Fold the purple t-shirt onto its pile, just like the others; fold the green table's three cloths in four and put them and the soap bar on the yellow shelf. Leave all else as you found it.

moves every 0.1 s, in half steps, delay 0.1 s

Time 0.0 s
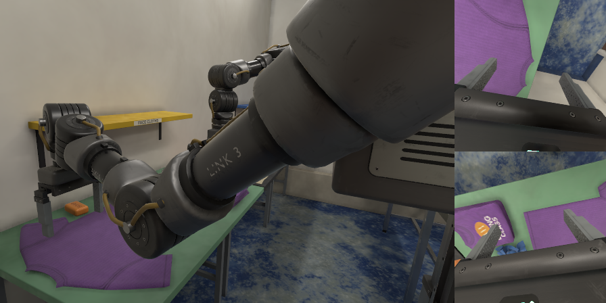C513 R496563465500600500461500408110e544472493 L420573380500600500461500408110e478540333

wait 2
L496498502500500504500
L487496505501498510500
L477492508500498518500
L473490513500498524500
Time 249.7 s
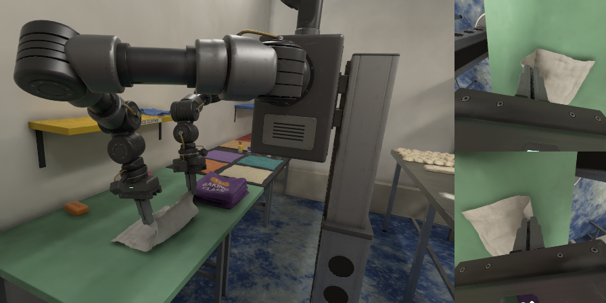C513 R471592471516597480590477464003e482499536 L448592417526597501412523542003e427492364

R449524527491498487500e494508483 L450522521495502485500
R452526523491498485500 L452526521496502483500
R454532522493496487500 L454534520495500485500
R458540522495496487500 L458540518495500487500
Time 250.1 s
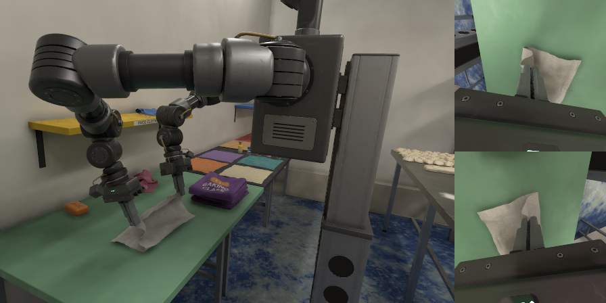C513 R461596476526593474588466467003e481501533 L437596421537593498416534542003e426496374

R462546518495498487500 L464546517495502489500
R466548517495498489500 L468548515495502489500
R475542512497498492500 L475540512495500491500
R483530508499500494500 L483530506496500496500
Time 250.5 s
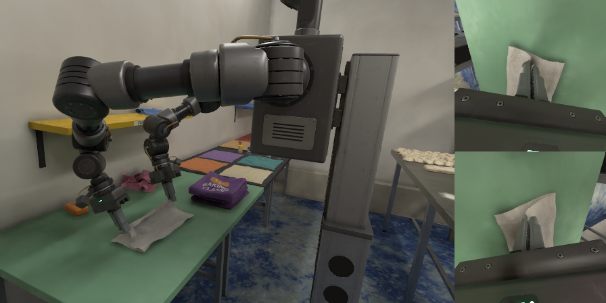C513 R453605480536589471585456471003e478508519 L429605425546589495420543541003e427504389

R492516503500500498500 L492516501
R498506502 L498506500
L500500500500500500500
hold
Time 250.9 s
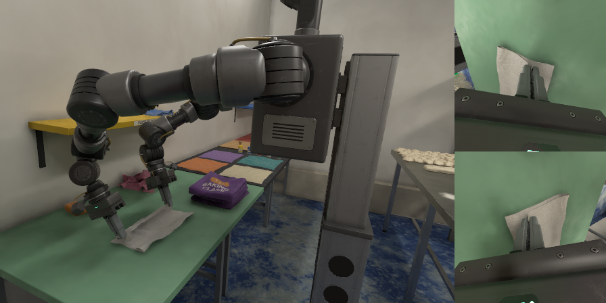C513 R450609481538588471584454472003e478513511 L427609426547588494421546540003e428508395

hold
hold
R500498500500500500519 L502500500500500500519
hold
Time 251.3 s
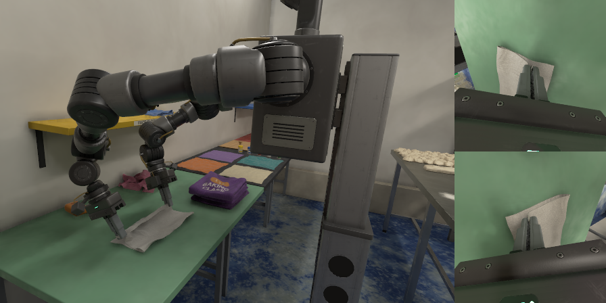C513 R450610481538588471584454472003e478513511 L427610426548588494421546540003e428508395

hold
hold
hold
L500498500
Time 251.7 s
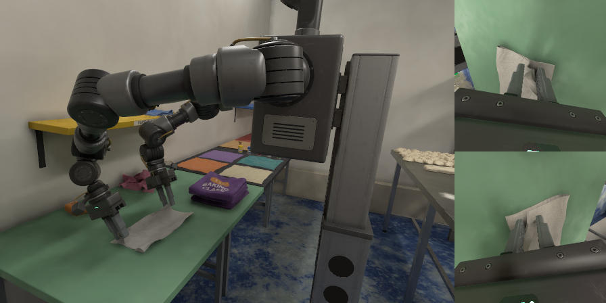C513 R450609481538588471584454472022e478513511 L427610426548588494421546540022e428508395

hold
hold
L500500500
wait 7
R491490505503502506500 L491490505501500506500
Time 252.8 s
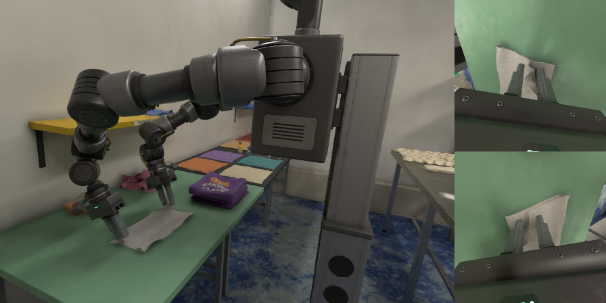C513 R450609481538588471584454472022e478513511 L427609426548588494421546540022e428508395

R485478509507502515500 L483478506506498517500
R483462510514504523500 L479460506507496527500
R489452509517504528500 L484448502509496531500
R495444512518502526500 L491448505509504531500
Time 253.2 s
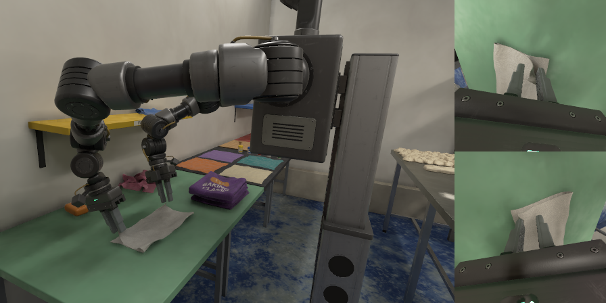C513 R447604483527593476588466467022e478508519 L424604427536593498415533540022e427503388

R506446517516502522500 L499456508507512527500
R521454530513502515500 L512466521506522521500
R536458544511502511500e518454562 L521474534504526517500
R547464551509500509500 L528480543505528513500
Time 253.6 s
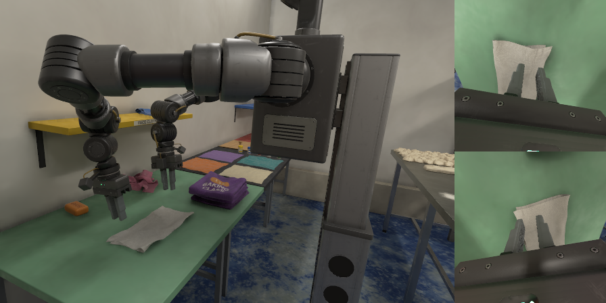C513 R450594488512598487591484463022e481498533 L424595430518598500415515551022e425494379

R553468553509500509500 L530484545503526512500
R553474551509502507500 L532490543503526512500
R551480551508502505500 L528494539503526510500e502488540
R547486551506504505500 L525496535503530508500
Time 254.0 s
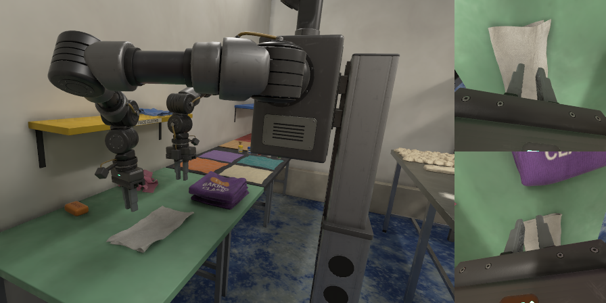C513 R460587498506600493592492461022e486490546 L431593439509600500426507567022e426491386

R546490549506504503500 L523498532503534506500
R548492549504506502500 L525500531502536504500
R550490549504506502500 L523500530502538504500
R551492553504506502500e541484550 L525500533502536504500
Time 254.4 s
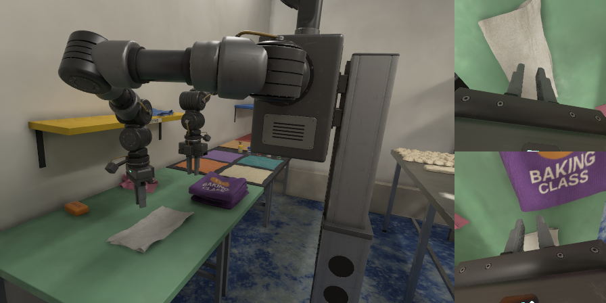C513 R470585509503600496590496458022e493488557 L435592445505600500444503583022e426489394

R553492555504506502500 L525500533502536504500
R555494556504506500500 L525500531500536504500
R553496555504506500500 L523500530500534504500
R544498546504504502500 L518500526502526504500e509490533
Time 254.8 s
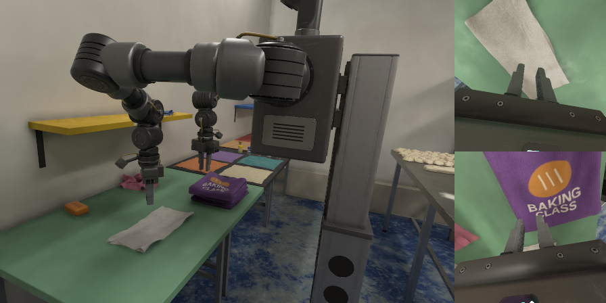C513 R481583520501600499589499454022e503485568 L440592452502600500467501595022e428489402

R533500533502504502500 L512500519502518502500
R516500518 L507498509500510502500
R506500505 L504500500500504500500
L500500498
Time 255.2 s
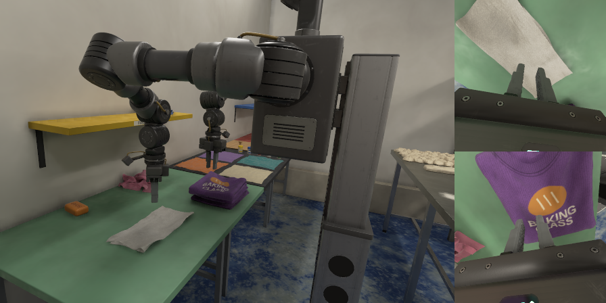C513 R487583527499600500588500452022e510485574 L443592456499600500479500598022e429488408

hold
hold
L509502513500508500526
L518506526500516500500
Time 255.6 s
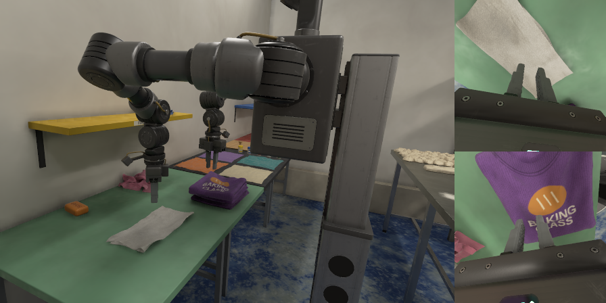C513 R486583526500600500588500452022e510485574 L443592456500600500479500598022e429488407

L524512539498524500500
L526516543498530502500
L526518543498534502500
L524520541500534500500
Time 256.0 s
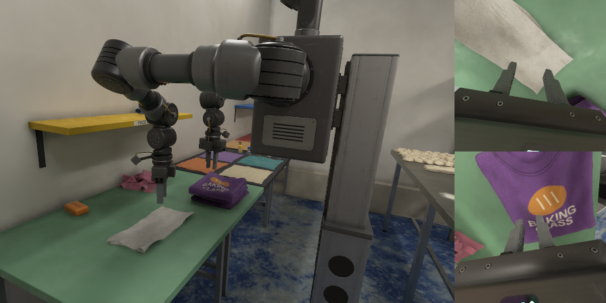C513 R486583527500600500588500452022e510485574 L448595464499600499498501600048e432489416

L524526539500532500500
L525532537498532500500
L524542539498532502500
L522552538498532502500e530552541
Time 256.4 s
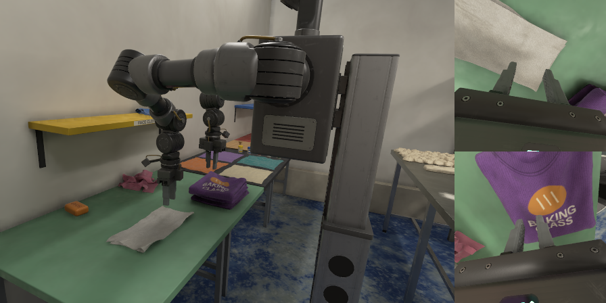C513 R486583526500600500588500452022e510485574 L453601472499600498522502598048e437493426

L517550530498526500500e524560526
L510538517500518500500e513552507
L503520506500510500500e508530505
hold
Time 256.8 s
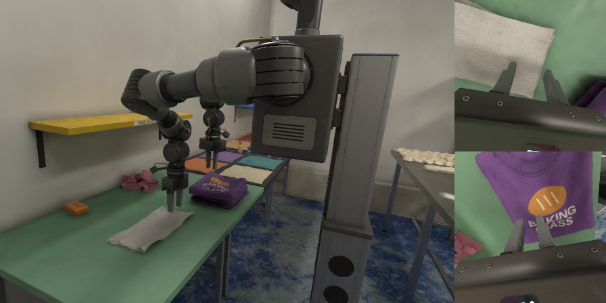C513 R486583527500600500588500452022e510485574 L456610477499600497538503592048e442504432

hold
L502500500
hold
L500504500
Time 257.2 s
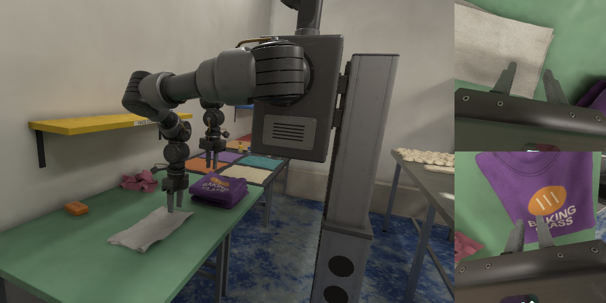C513 R487583527500600500588500452022e510485574 L456610477499600497539504592048e443505432

L500510500
L500516500
L500516500
L500514500
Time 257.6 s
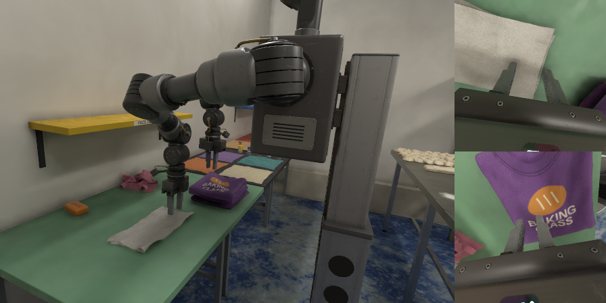C513 R486583527500600500588500452022e510485574 L456613477499600497539504592048e443507433

L502512500
L502508500
L500504500
hold
